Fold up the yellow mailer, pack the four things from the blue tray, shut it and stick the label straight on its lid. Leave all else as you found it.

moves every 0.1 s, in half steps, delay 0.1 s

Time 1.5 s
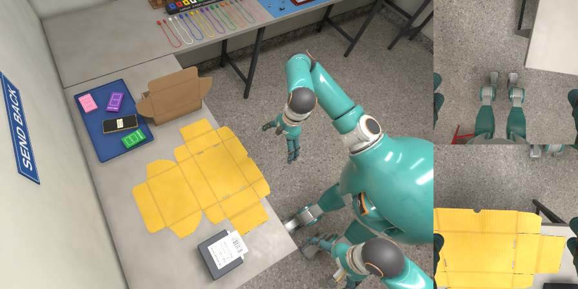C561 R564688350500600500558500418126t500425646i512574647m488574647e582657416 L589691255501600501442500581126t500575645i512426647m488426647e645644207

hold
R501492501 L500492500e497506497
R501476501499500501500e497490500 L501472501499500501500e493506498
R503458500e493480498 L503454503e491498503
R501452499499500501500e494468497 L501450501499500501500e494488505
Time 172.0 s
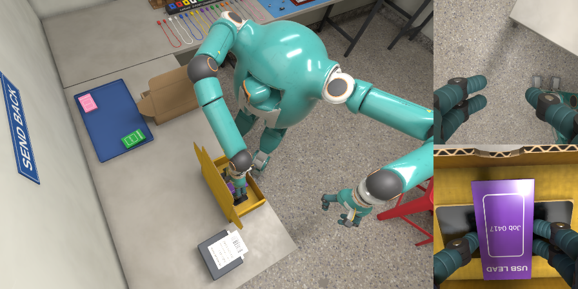C561 R527734327500600500550500413053t500464645i512534646m488534646e495640384 L604694292497600496419500559040t500529645i512472647m488472646e668641334

Rt500498500i500502500m500502500
Rt500497500i500503500m500503500
Rt500496500i500504500m500504500
Rt500495500i500505500m500505500
hold
Rm500503500
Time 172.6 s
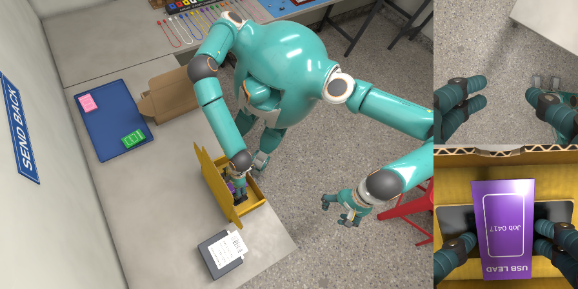C561 R527734327500600500550500413063t500459645i512539646m488539646e495640384 L604694292497600496419500559040t500529645i512472647m488472646e668641334

hold
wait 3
R500476500
R500432500
R495410510500502500500t500492500i500509500m500509500e489440521
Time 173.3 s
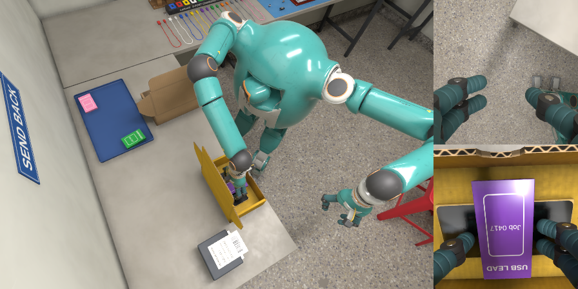C561 R527730327500600500550500413064t500458645i512540646m488540646e494636385 L604694292497600496419500559040t500529645i512472647m488472646e668641334

R486420529t500486500i500514500m500514500e478434532
R477448554t500488500e463440540
R466472578e450444549
R460492595e443450556
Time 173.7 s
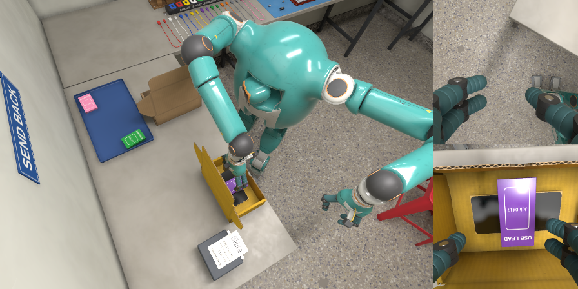C561 R523715335500600499549500413089t500446646i512552647m488552647e487622394 L604694292497600496419500559040t500529645i512472647m488472646e668641334

R456496599e446454559
R453492596503504500500e449460562
R446488592503510500500e453462566
R441490589501516501500e452462572
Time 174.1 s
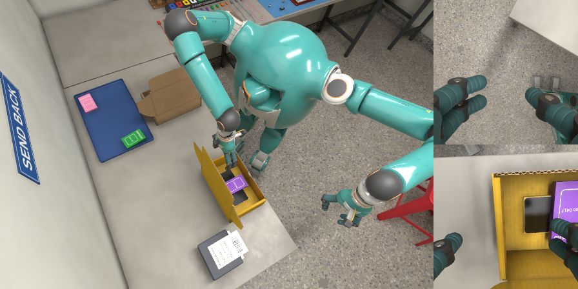C561 R513713356500600500547500412091t500445646i512553646m488554646e475612408 L604694292497600496419500559040t500529645i512472647m488472646e668640335

R435492586501520499500e452470575
R431488573501522499500
R426484553501524501500
R421488533501524501500
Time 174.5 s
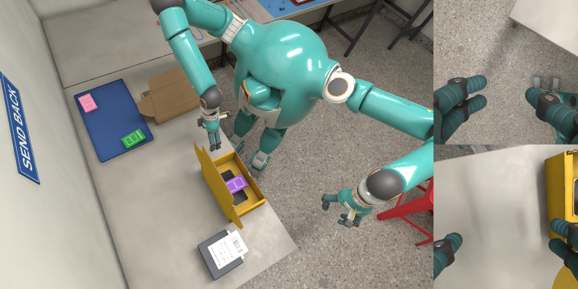C561 R499711373500600500533500406091t500445646i512553646m488554646e465608424 L604694292497600496419500558040t500529645i512472647m488472646e668641334

R418484512501524501500e451518559
R411484496501524501500
R407486480503524500500
R405480466500522500500
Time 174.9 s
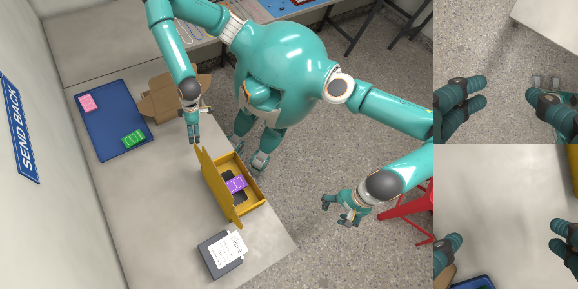C561 R480708374500600500516500401091t500445646i512553646m488554646e456612434 L603694292497600496419500559040t500529645i512472647m488472646e668641334

R404486459500522500500
R402486457500524503500e492518488
R402484457500524503500e496514481
R405484466500522500500e496516481
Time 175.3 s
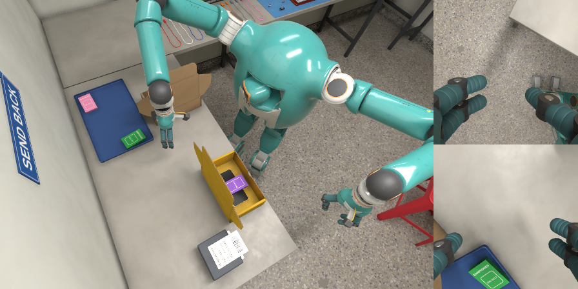C561 R459704365500600501498501400091t500445646i512553646m488554646e454617432 L604694292497600496419500559040t500529645i512472647m488472646e668641334

R407486474500522500500e492524486 Le500500500
R408484487500524503500t500493500i500507500m500507500e487526495
R409484503499524501500t500485500i500516500m500516500e486522505
R414492523500524500500t500483500i500517500m500517500e487516512
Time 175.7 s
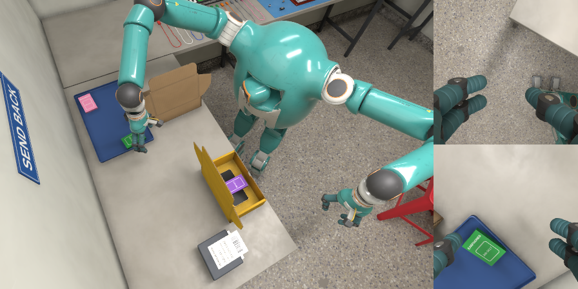C561 R439701361500600501481501402098t500442646i512557647m488557647e451622431 L604694292497600496419500559040t500529645i512472647m488472646e668641334

R415488538499524501500t500488500i500513500m500513500e479516528
R419486554500522503500e475520546
R423500570501522501500t500497500e474520552
R427492574499524501500t500499500e484504559
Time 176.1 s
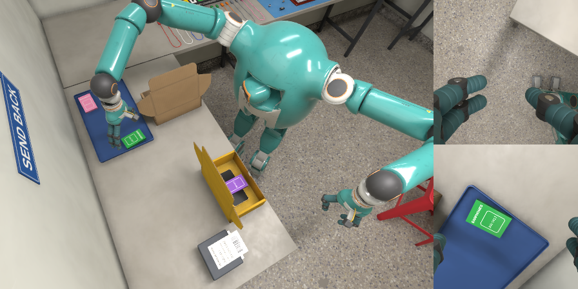C561 R421699370500600501464501407126t500427646i512573647m488574647e446626440 L604694292497600496419500559040t500529645i512472647m488472646e668641335

R432506580500524500500e486506552
R434510581500524500500e484514553
R437518582500522500500e483524555
R439522584500522500500
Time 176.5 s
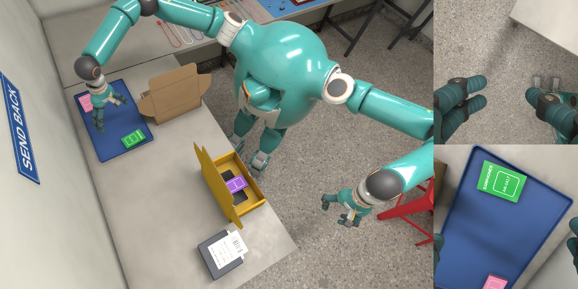C561 R406700387501600500448500415126t500426646i512573647m488574647e443629451 L604694292497600496419500559040t500529645i512472647m488472646e668641334

R442528587501524501500
R445530587501524501500
R445532587500522500500
R445532587500522500500
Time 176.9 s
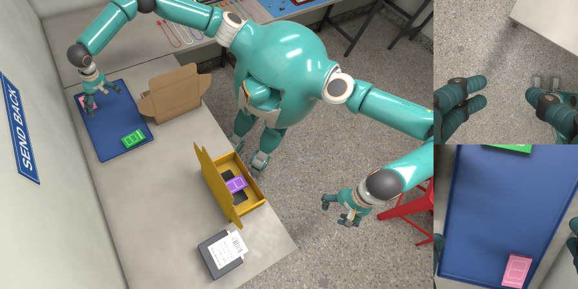C561 R394706406500600500434500425126t500426646i512573647m488574647e441633462 L604694292497600496419500559040t500529645i512472647m488472646e668641334

R445532587500524500500
R446532586501524501500
R445532587501522501500
R458524567500518500500
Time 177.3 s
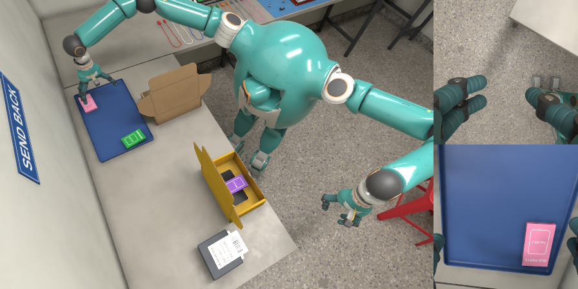C561 R381713424500600500422501438126t500426646i512573647m488574647e440639468 L604694292497600496419500559040t500529645i512472647m488472646e668641334

R481512532
hold
hold
hold
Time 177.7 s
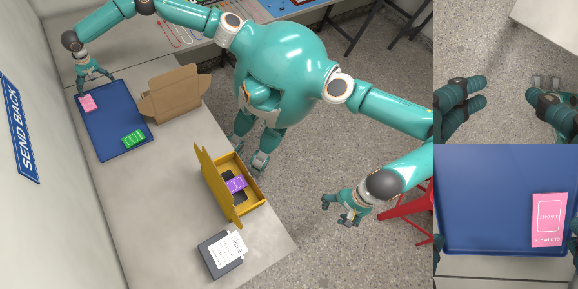C561 R377716431501600500418501442126t500426646i512573647m488574647e439640468 L604694292497600496419500559040t500529645i512472647m488472646e668641334

hold
R497522503503510497500
R497544506504522493500
R497554506506522492500
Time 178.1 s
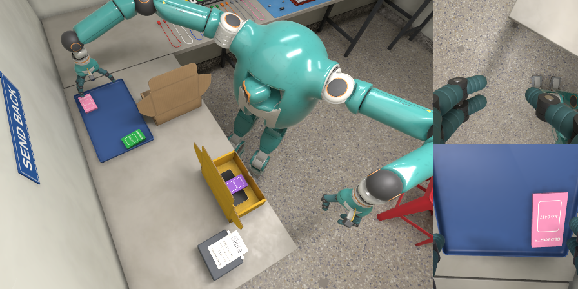C561 R377719431502600501415502447126t500426646i512573647m488574647e438643465 L604694292497600496419500559040t500529645i512472647m488472646e668641334

R498552504504518493500
R500548503502510496500
R500542503
R500524500
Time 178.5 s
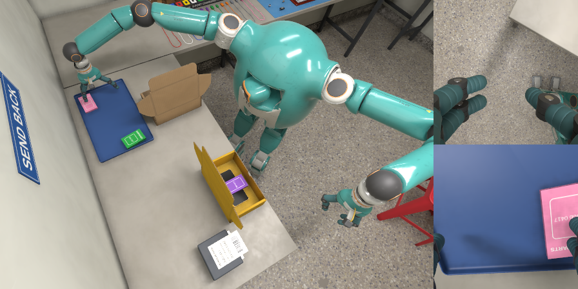C561 R377729432507600503410508456126t500426646i512573647m488574647e437650461 L604694292497600496419500559040t500529645i512472647m488472646e668641334

R500508500
hold
hold
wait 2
R500502500
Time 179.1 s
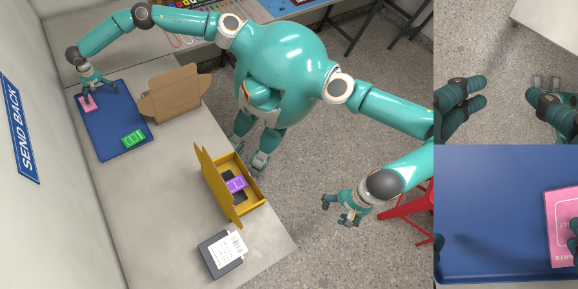C561 R377732432507600503410507456126t500426646i512573647m488574647e437650461 L604694292497600496419500559040t500529645i512472647m488472646e668641334

R500504500500502500500
hold
R500502500
R500502500
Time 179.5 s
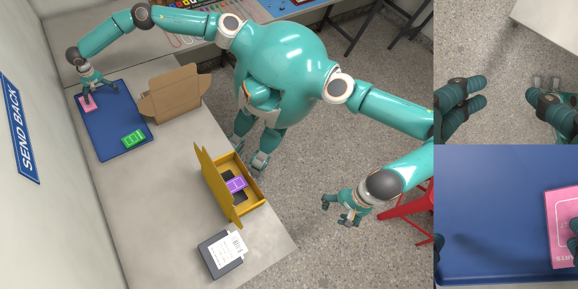C561 R377732432507600503410507457126t500426646i512573647m488574647e437651461 L604694292497600496419500559040t500529645i512472647m488472646e668641334

hold
R501502499
R507504502
R513504507
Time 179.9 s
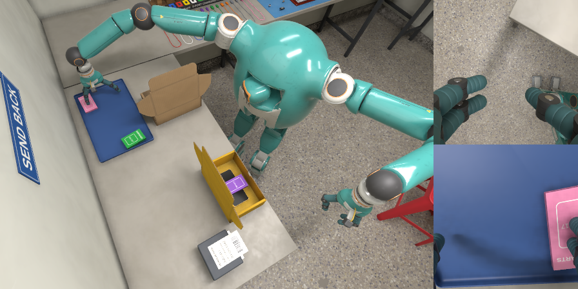C561 R377733432507600503410507457126t500426646i512574647m488574647e437650462 L604694292497600496419500559040t500529645i512472647m488472646e668641334

R518502510
R524502513i500499500m500499500
R529502514
R532500514i500498500
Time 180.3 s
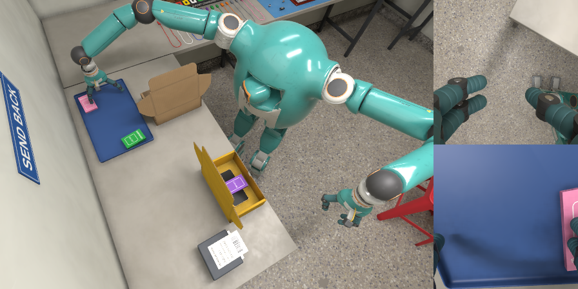C561 R382733435506600503410507457126t500426646i512574646m488574646e438647468 L604694292497600496419500559040t500529645i512472647m488472646e668641334

R531500515
R531500515
R532500517
R531500515i500501500
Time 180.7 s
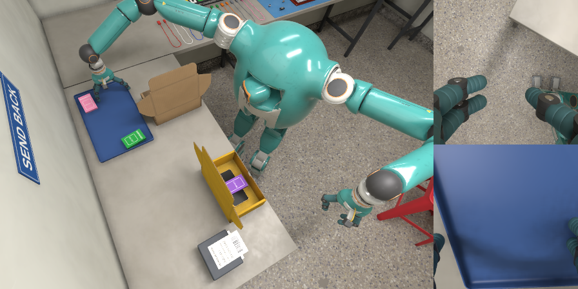C561 R389733438506600503410507457126t500426646i512572646m488573647e440643476 L604694292497600496419500559040t500529645i512472647m488472646e668641334

R529502514
R528502512
R524502511
R518502508
